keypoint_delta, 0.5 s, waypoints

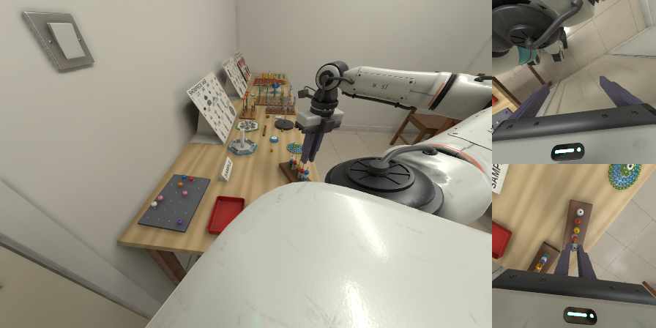R 214 356 463, -1 100 0, 95 1 32, 17. L -251 197 -269, 0 100 0, -50 0 -87, 128. Base. Head -60 39. Camera 487, 0 63 77, 100 0 0

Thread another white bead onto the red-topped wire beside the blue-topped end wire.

R500523504504500502496500499 L500500500 B500500500
